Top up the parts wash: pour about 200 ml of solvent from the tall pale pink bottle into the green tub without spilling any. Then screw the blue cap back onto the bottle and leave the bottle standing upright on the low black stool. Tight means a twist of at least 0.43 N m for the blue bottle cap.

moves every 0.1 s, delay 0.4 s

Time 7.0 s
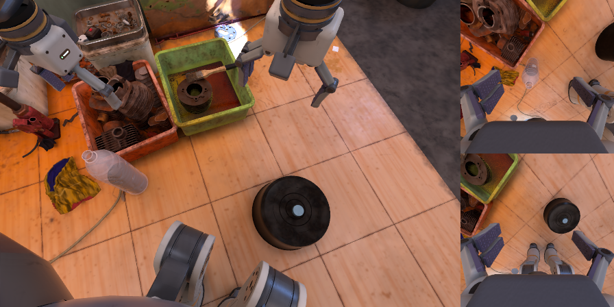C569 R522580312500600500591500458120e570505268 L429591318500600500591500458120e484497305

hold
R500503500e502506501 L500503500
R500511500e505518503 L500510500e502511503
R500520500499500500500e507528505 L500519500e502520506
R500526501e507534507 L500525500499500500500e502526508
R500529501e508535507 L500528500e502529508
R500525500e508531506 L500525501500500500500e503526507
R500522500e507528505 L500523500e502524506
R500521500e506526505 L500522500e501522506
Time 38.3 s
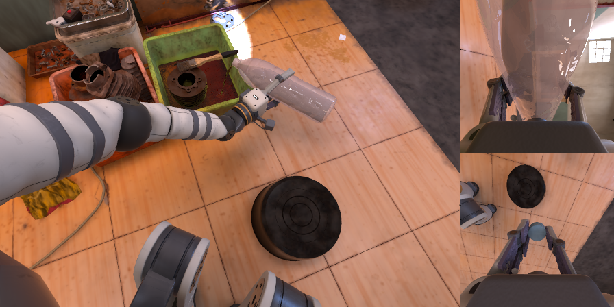C569 R571555258500600500584500554031e616510208 L539627355577502564505400497075e455577294

L497480490511504513500
L500478481512506512500
L505478470513509510500
L509479463514511508500
L510480458514512507500e487497500
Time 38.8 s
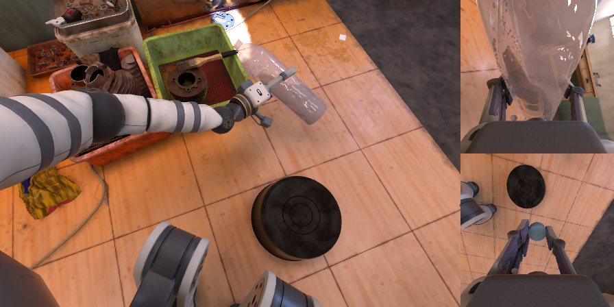C569 R571555258500600500584500554031e616510208 L536622355575514565534408480075e443575297

L510481455514512508500
L511482453513512508500
L511483454513512508500
L511484454513513507500
L511485454514513508500
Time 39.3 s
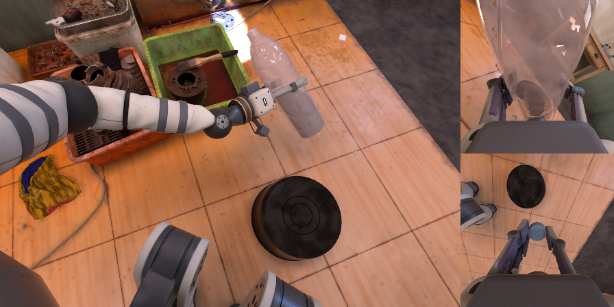C569 R571555258500600500584500554031e616510208 L538613341581516557547424455075e433572299

L511486453514513508500
L510488452513513508500
L510489452513513508500e509497505
L510491452513512508500e513498505
L509493451513512508500e517498505
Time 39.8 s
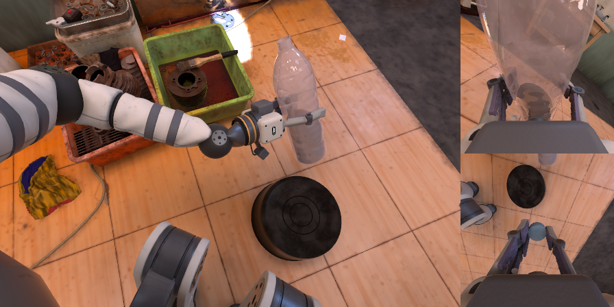C569 R571555258500600500584500554031e616510208 L543605318588518543546446430074e431568302

L508496451513513508500e520496505
L508500451513513508500e523498503
L507503451513513509500e526500500
L506506453512511508500
L504509456510510507500
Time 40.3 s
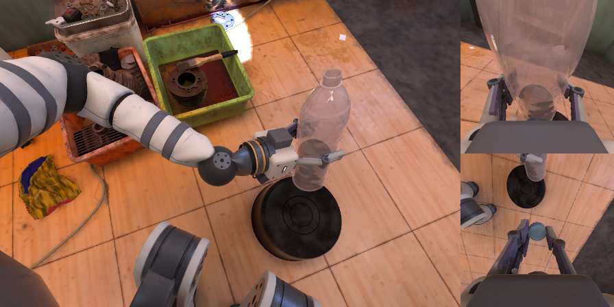C569 R571555258500600500584500554031e616510208 L547601295592525530537472411074e436566305

L503510466506507504500
L501508477503504503500
L500504488
hold
hold
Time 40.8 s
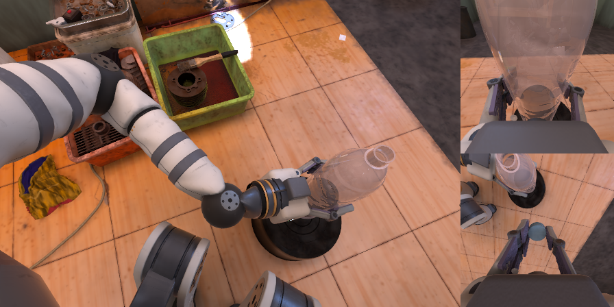C569 R571555258500600500584500554031e616510208 L550603271593533518521497402074e449567305

hold
hold
L500501500
R499500500 L500505500
R495501502 L500509500
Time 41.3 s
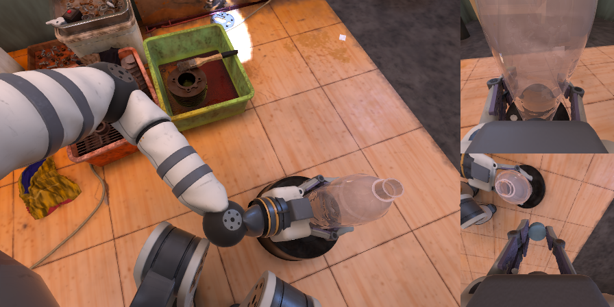C569 R571555258500600500584500554031e616510208 L551605265592535516517500401074e452569303

R489502505 L500512500
R477505511 L499512500
R467507515 L499510500
R460509519e487496547 L499506500
R458510519e483500549
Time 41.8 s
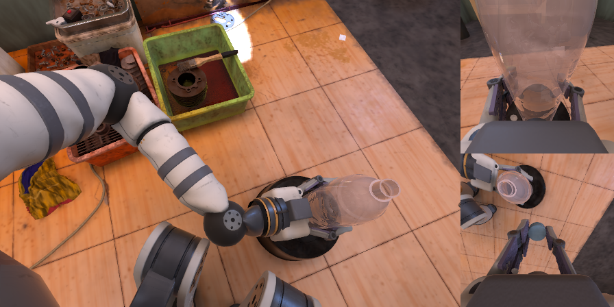C569 R571556258500600500584500554031e615509209 L551607265593534516517500401074e452569302

R461509518e482498543
R466507515e483498535
R477505511
R485504507
R493502503
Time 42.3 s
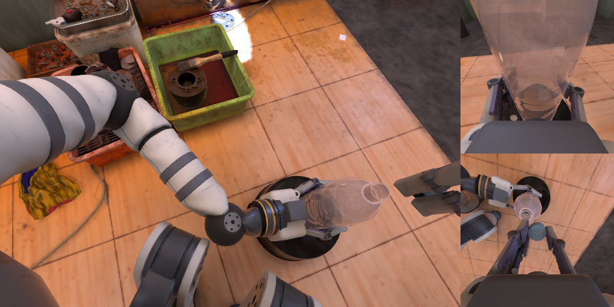C569 R555559265501600499584500554031e610507228 L551611265593534516517500402074e452571301

hold
hold
hold
hold
hold
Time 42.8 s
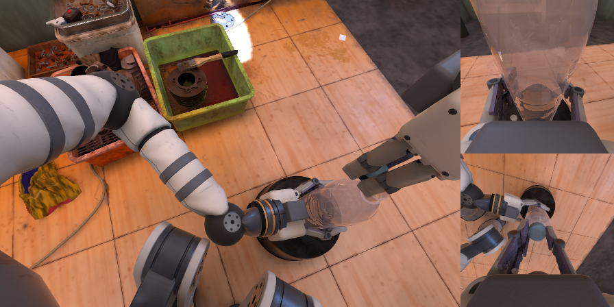C569 R544562270500600500584500554031e604507240 L551612265593534516517500402074e452571301

hold
hold
hold
hold
hold
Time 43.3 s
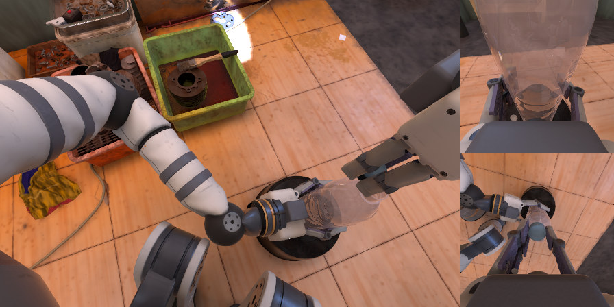C569 R544562270500600500584500554031e604507240 L551612265592534516517500402074e452571301

R502500498
R505501495
R509502490
R512504486
R511506488
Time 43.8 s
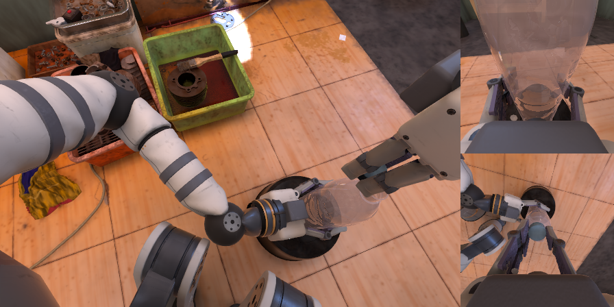C569 R544562270500600500584500554031e604507240 L551612265592534516517500402074e452571301

R507508492
R503510497
R501510499
R500509500
R500507500
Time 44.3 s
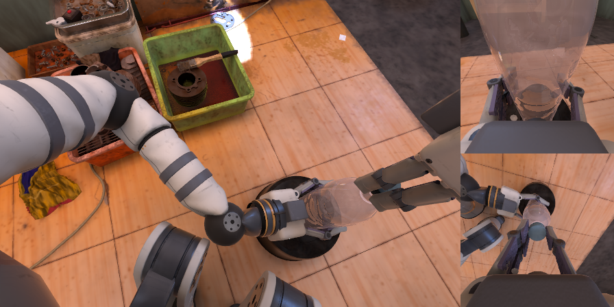C569 R548563266500600500584500554031e608508234 L551612265592534516517500402074e452571301

hold
L500500500
hold
hold
R501502500500513498500
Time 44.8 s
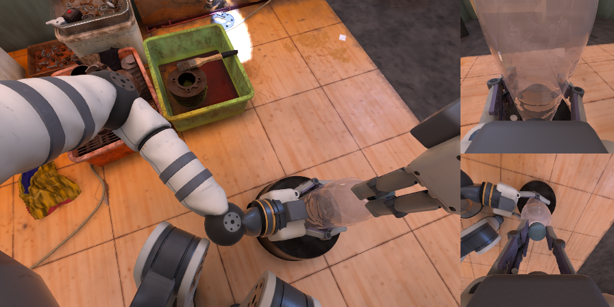C569 R549567265499600500584501554031e609511233 L551612265592535516517500402074e452571301

R501502500500528498500
R501502500500543499500
R501502500500552499500
R501502500500557498500
R501502500500558498500e500498501
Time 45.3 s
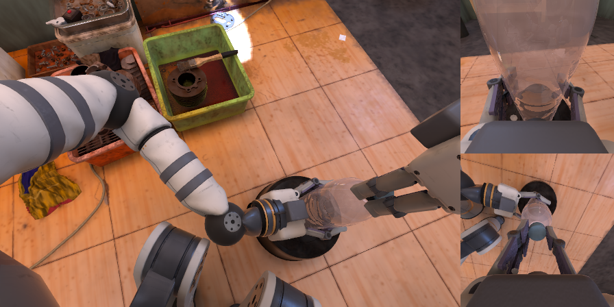C569 R549568265499600499587501550031e609511233 L551612265592535516517500401074e452571301

R501502500500558498500
R501502500500558498500
R501501500500558498500
R501501500500558498500
R501501500500558499500
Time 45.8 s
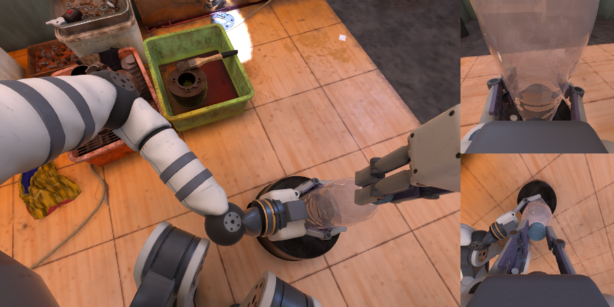C569 R549568265499600499594501467031e609508232 L551612265592534516517500401074e452571301

R501501500500559499500e498498501
R501501500500558499500e500507502
R501501500500558498500
R501501500501558498500
R501501501501558498500
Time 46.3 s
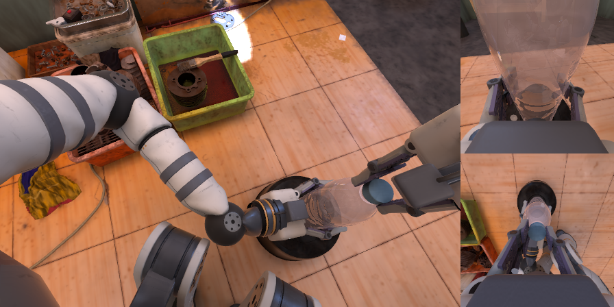C569 R549568265499600499524500403031e608506232 L551612265592535516517500401074e452571301

R501501501501558499500e499497500
R501500501501558498500e500503502
R501500500501557498500e499505503
R501500500500558498500
R501500500500557498500
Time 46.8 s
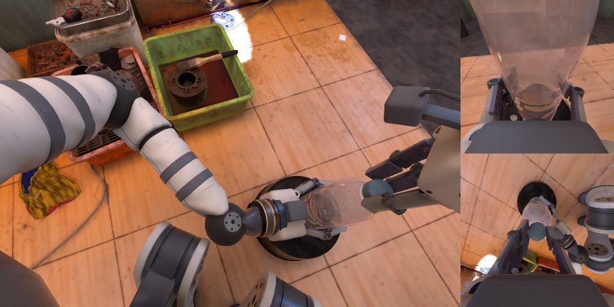C569 R549568265498600499432498427031e608506232 L551612265592535516517500401074e452571301

R501500501500558498500e499495501
R501500500500557498500
R501500500500558498500e499506504
R501500500500558498500
R501500501500557498500
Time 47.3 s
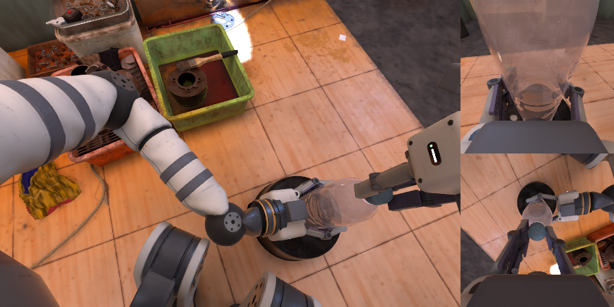C569 R549568265498600499402498518031e609507231 L551612265592534516517500401074e452571301

R500500500500549499500
R500500500500537499500
R500500500500522500500 L500502500500498500506
L500500501
R501500500500505500500
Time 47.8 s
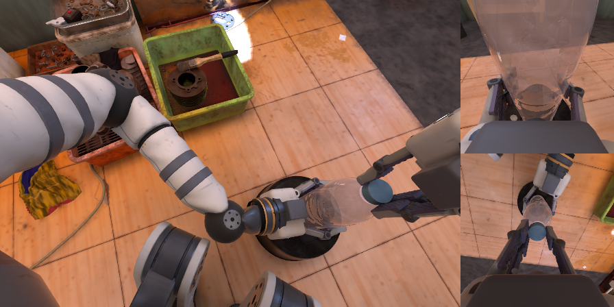C569 R549568265499600500458499591031e608507232 L551612265593534514515500401074e452570301

hold
hold
hold
hold
R500500500499502500531 L500502500499497500540
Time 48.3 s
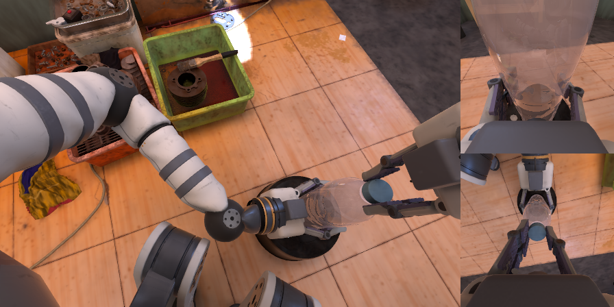C569 R549568265500600501489499599031e608506232 L551612265593534513514500401074e452570302

hold
L500500500500498500500
L500499500
R500500500500501500500
hold
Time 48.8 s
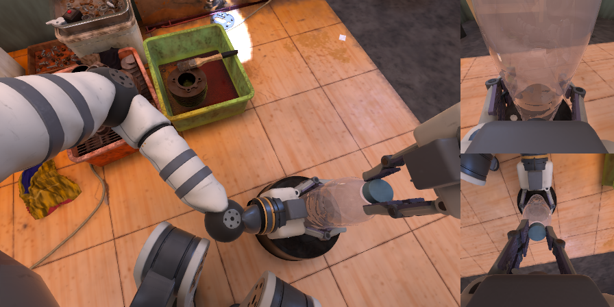C569 R549568265500600500490500600031e608506232 L551612265593535514515500401085e452570301

R500497500 L498500500500501500500
R500493500 L493499500500503500500
R503486500 L485498500500507500500e482493509
R507480500e503498492 L476496500500512500500
R516476500e507505486 L469495501500515500500
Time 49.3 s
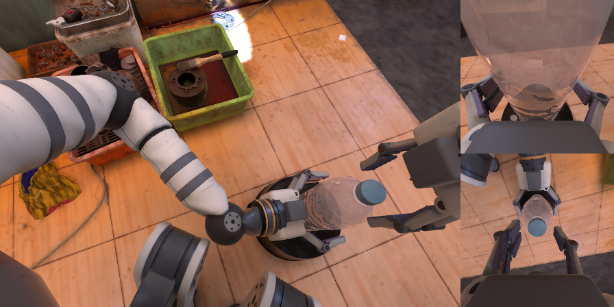C569 R549568265500600500492500600062e608505232 L551612265592535516517500401114e452571301

R527477500e510506478 L464494504500517500500
R536481500e511504471 L462494507500516500500
R540485500e510503469 L462494510500515499500
R535490500e508504474 L469496509500512499500
R525493500e505503483 L478498507500509500500
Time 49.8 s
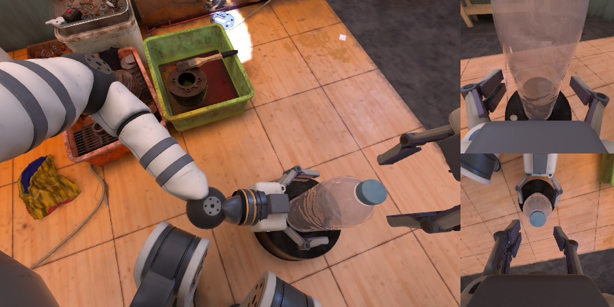C569 R552560265500600500492500600062e609504229 L542610265594535503503500400114e442565306

R514496500e502503493 L488499504
Re500501499 L494500501
hold
L500499500
L501499501500501500500
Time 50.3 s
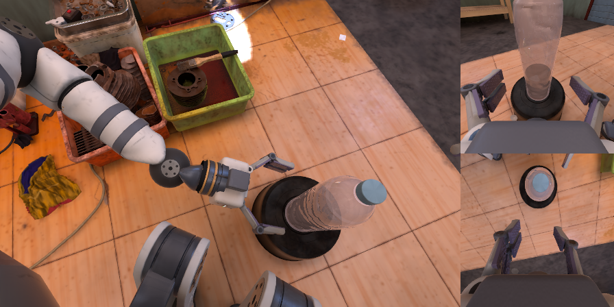C569 R568553265499600500492500600062e614506215 L526608269592534482481500402114e422555309

hold
L500500500
hold
hold
hold
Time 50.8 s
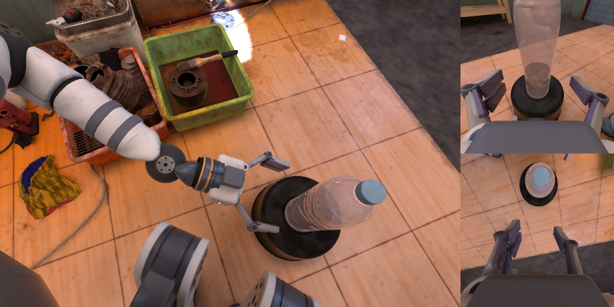C569 R570553265500600500492500600062e614507215 L525608270592534480479500402114e420554308

hold
hold
hold
hold
hold
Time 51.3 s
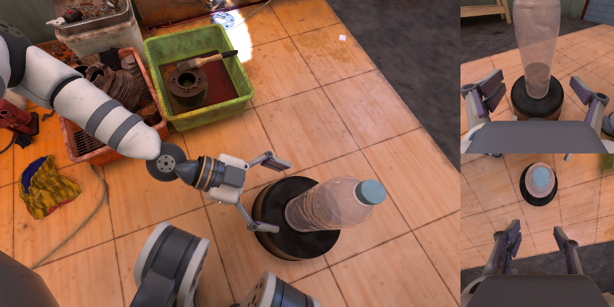C569 R570553265500600500492500600062e614507215 L525608270592534480478500402114e420554308

hold
hold
hold
hold
hold
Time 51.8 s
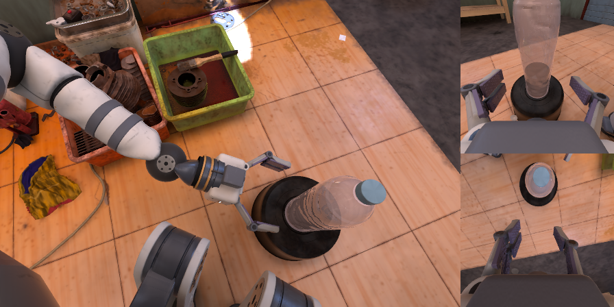C569 R570553265500600500492500600062e614507215 L525608270592534480478500402114e420554308

hold
hold
hold
